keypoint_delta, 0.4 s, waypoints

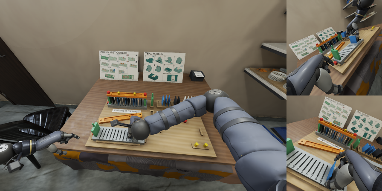R -74 536 318, -29 96 2, 7 0 100, 47, tips 15 4 124, 15 88 125, 7 44 72, -10 41 63, -22 40 56. L -378 555 239, 42 90 10, -52 32 -79, 47, tips 15 -4 124, 15 -88 126, 6 -43 74, -10 -40 66, -22 -39 59. Base. Head -10 41. Camera 1437, 0 66 75, 100 0 0

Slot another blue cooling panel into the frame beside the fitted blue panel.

R512459513500500505499500496t500500500i500500500m500500501r500500503l501499503 L500500500498501496503498504t500500500i500499500m500500499r500500500l500500500 B500500500
